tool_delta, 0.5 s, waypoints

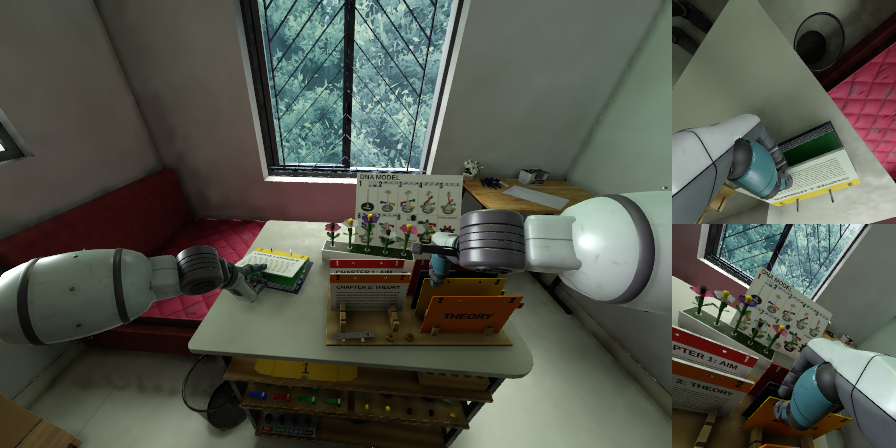R 249 408 409, 3 99 10, 28 -11 95, 0, tips 21 43 153, 24 72 155, 8 55 93. L -236 511 534, 28 25 93, -15 -94 30, 0, tips 21 -50 153, 25 -68 154, 9 -56 78. Base. Head 0 32. Camera 574, 0 53 85, 100 0 0

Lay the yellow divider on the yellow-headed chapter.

R500499507500500500501t500505500i500494500m500500499 L500500501t500501500i501500500m500500500 B500500500 E500501
